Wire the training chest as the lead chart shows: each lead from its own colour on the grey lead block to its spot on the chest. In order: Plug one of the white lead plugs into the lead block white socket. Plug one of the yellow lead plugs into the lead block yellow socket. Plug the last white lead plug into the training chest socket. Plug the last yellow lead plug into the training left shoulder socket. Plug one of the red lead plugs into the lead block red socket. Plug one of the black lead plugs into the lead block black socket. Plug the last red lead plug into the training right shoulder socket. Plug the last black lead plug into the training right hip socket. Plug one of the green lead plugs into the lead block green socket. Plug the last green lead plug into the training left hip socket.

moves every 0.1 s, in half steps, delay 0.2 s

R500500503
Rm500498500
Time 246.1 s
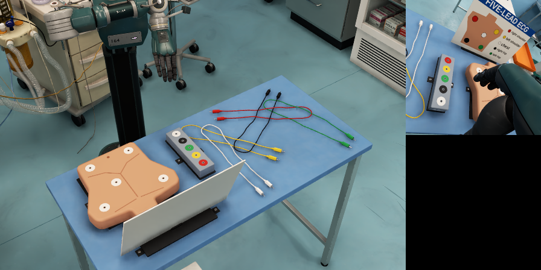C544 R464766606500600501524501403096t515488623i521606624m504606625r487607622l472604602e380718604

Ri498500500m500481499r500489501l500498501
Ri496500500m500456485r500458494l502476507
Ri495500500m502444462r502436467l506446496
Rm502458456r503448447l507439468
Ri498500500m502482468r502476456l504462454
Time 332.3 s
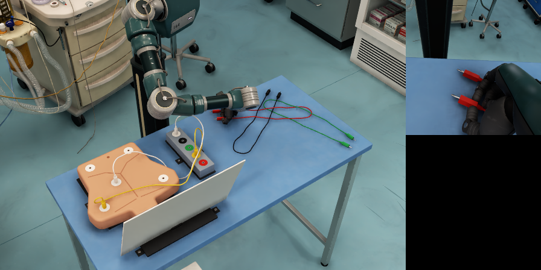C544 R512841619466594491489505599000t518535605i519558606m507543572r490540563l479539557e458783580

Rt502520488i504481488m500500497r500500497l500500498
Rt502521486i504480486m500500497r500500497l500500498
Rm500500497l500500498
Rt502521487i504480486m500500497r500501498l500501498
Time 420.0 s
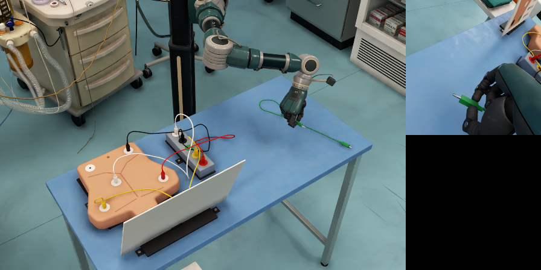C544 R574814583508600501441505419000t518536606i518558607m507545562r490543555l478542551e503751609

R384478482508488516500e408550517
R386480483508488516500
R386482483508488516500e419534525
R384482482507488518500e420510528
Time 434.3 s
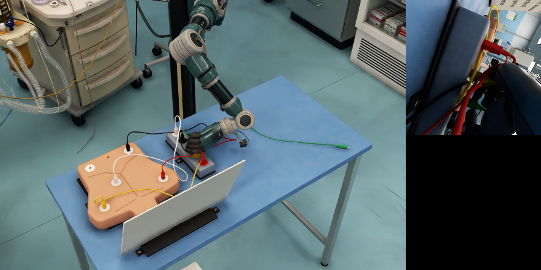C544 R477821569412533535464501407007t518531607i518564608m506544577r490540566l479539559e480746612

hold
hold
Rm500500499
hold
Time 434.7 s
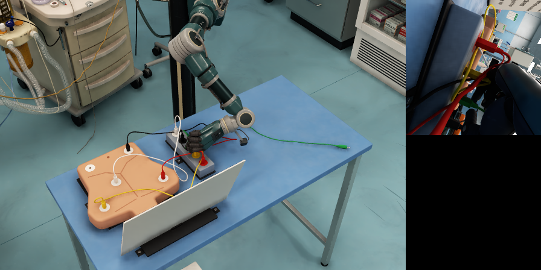C544 R478819569412532535464502407007t518531607i518563608m506543575r490540566l479539559e480745612

hold
hold
R499500504
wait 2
R493490502
R489484502
R489486502
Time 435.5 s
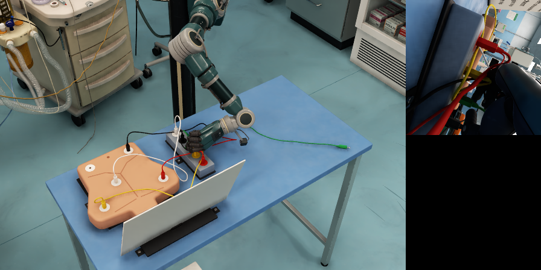C544 R478819569412532535464502407007t518531607i518563608m506543574r490540566l479539559e480745612

hold
hold
hold
Rt500505500i501495500
hold
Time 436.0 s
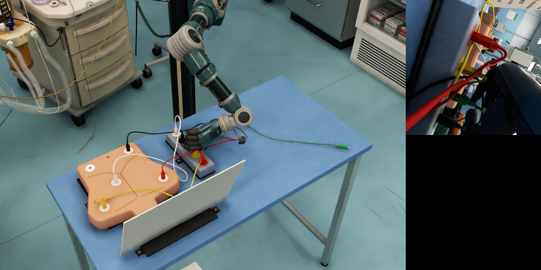C544 R476817569412532535464502407007t518531607i518563608m506543574r490540566l479539559e479743613

hold
Ri500495500
Ri500495500
Rt499496500i500495500
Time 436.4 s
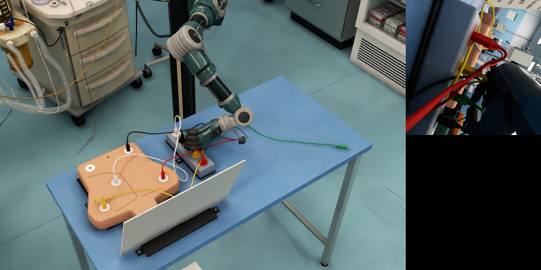C544 R476817569412532535464502407000t518536607i519558608m506543574r490540566l479539559e479743613

Rt500496500i501495500
Rt500503498i501496498
Rt502514493i503489492m500500498r500500498l500500498
Rt503523487i504483486m500500497r500500497
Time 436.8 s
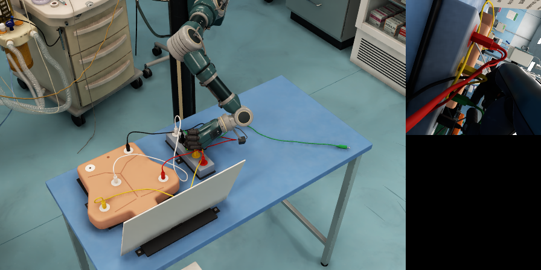C544 R476817569412532535464502407000t517533607i519553608m506543574r490540566l479539559e479743613

Rt503518490i504485489m500500497l500500497
Rt502515492i503486491m500500497r500500497
Rt502513493i503488492m500500497r500500497l501501498
Rt501509496i502491495m500500497l501501498
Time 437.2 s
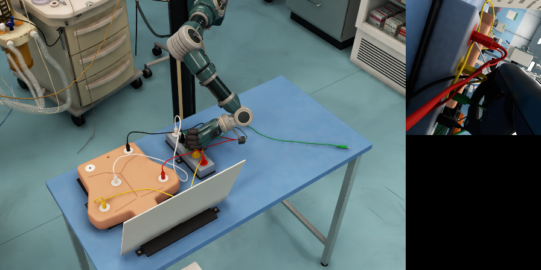C544 R476817569412532535463502407000t518539605i519552606m506543571r490540563l479540557e479743613

Rm500500497r500500497l500501498
Rm500500497l500500498
Rt501510495i502490494m500500497r500500497l500500498
R500504503
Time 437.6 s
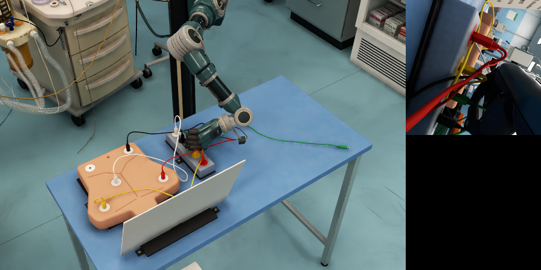C544 R476817569412532535464502407000t517538605i519552607m506543567r490540560l479541554e479743613

R500510503m500501497r499501498l500501498
R502514504t502511494i502489493
R502518504t502514492i502486491
R502520504t503516491i503484490m500501499r500501499
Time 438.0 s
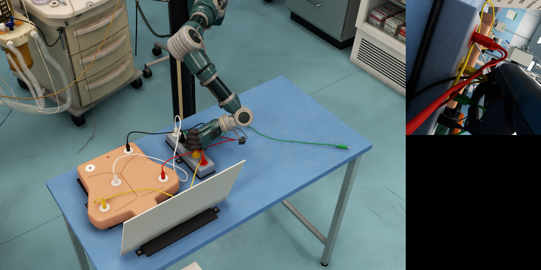C544 R476817569412532535463501407000t517538605i519552607m506544564r490541557l479541552e479743612

R502520504t504517490i504482488
R502520504t505519489i504481486r500502499
R502520504t506519488i505479482
R506518499t506520487i505480483
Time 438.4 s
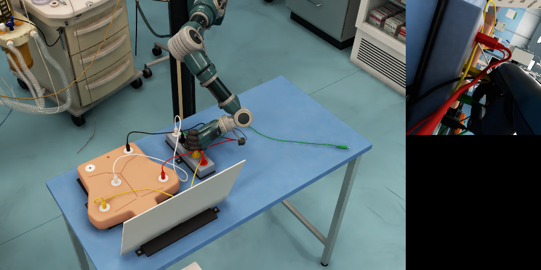C544 R475818570412533535463500407000t514542602i519550608m506545562r490542556l478541551e479744612

R510520497t507520487
R511520498
R514522501t507521486i505481483
R518522503
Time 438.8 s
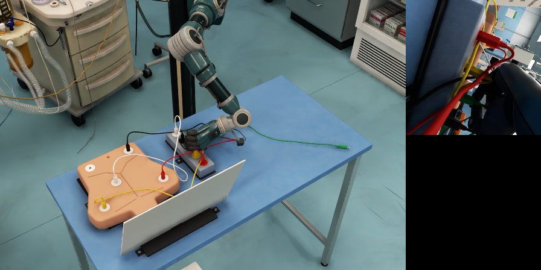C544 R475819570412533535463500407000t514543604i520548607m506545562r490543556l478541551e479745612

R516522505
R515522506i505480483
R514520505t509519487i505480482
R512512507
